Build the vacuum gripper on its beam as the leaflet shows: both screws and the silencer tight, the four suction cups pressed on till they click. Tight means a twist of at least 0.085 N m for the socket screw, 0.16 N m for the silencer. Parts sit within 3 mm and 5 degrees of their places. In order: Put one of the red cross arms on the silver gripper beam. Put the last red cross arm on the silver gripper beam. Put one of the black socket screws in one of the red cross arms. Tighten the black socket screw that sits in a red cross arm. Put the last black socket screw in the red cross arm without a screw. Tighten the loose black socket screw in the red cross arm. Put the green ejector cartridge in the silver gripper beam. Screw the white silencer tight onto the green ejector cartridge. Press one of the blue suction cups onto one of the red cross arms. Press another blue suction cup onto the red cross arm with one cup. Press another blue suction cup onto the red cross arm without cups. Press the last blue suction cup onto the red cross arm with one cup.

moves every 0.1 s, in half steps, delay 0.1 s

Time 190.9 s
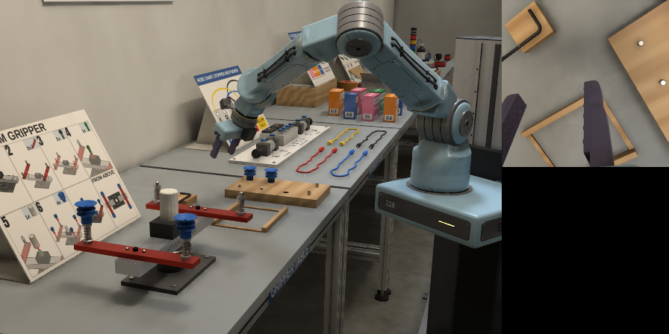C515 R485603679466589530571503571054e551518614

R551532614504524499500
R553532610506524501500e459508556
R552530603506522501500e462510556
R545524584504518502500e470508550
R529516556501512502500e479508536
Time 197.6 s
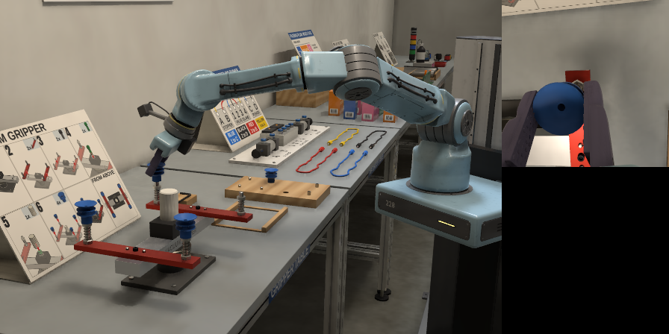C515 R446594600452587511523501597037e551539597

R500510500
R500512500
R500514500
R500510500
R500508500
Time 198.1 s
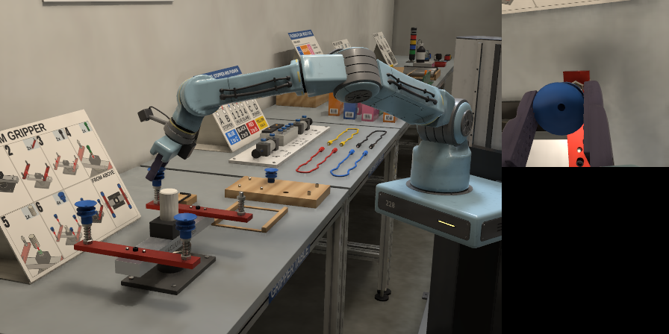C515 R446597600451587511523501597037e551541596

hold
hold
R500500500500500500500
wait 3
R500502500500500500515
R500504500502500499510
R502504499
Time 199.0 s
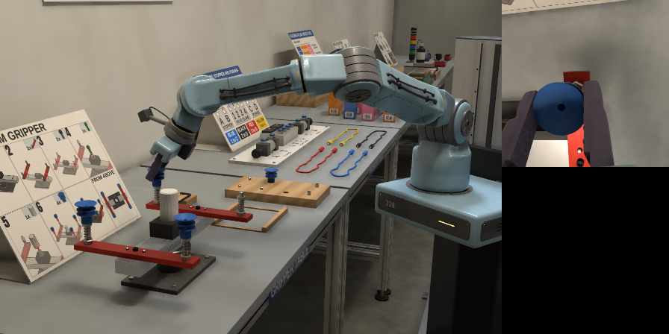C515 R446597601452587510523501597042e551541596

hold
R502502499
R500502500
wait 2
R506474501
R512450503500500500506
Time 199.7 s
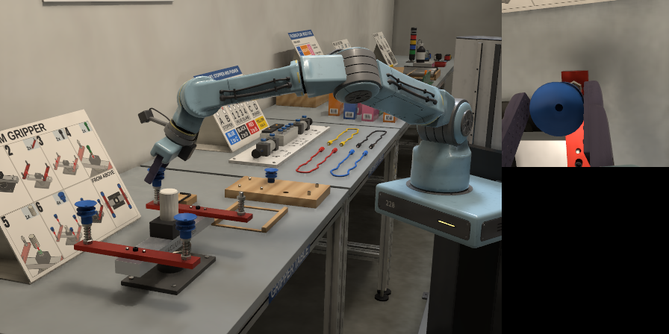C515 R446596601452587511523501597048e552540596

R519444516500502500500
R522458533499506498500
R529476566499512498500
R539492598499518496500
R545504614499522496500
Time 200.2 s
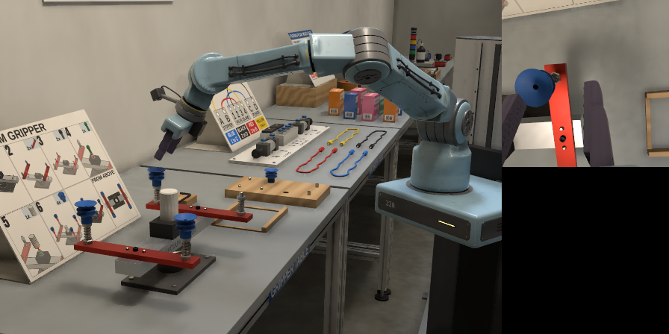C515 R453586611453587513529501596054e556531597

R547506617498522497500
R553510610498522497500
R557516612499522496500
R562520606500522497500
R565522607500524497500
